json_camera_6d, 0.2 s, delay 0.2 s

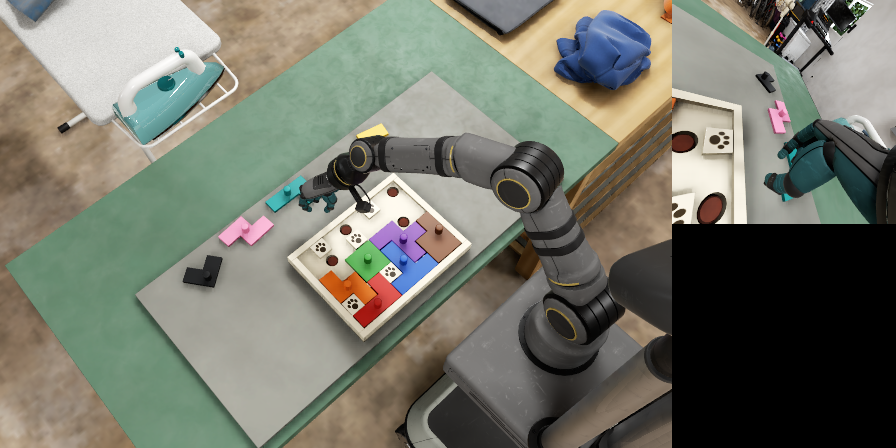R -37 -32 1423, 3 47 88, -100 -4 6, 14, tips 13 21 104, 13 58 105, 6 36 62. Base. Camera 1323, -3 -46 -89
{"arm": {"position": [-0.037, -0.032, 1.423], "rotation": [-0.064, 0.881, -0.468, -0.998, -0.042, 0.056], "gripper": 0.014, "thumb": [0.013, 0.021, 0.104], "index": [0.013, 0.058, 0.105], "middle": [0.006, 0.036, 0.062]}, "base": [0.000, 0.000, 0.000]}

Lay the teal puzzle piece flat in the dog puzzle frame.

{"arm": {"position": [-0.100, -0.083, 1.463], "rotation": [-0.275, 0.855, -0.439, -0.961, -0.230, 0.153], "gripper": 0.014, "thumb": [0.013, 0.020, 0.104], "index": [0.013, 0.057, 0.105], "middle": [0.006, 0.036, 0.062]}, "base": [0.000, 0.000, 0.000]}
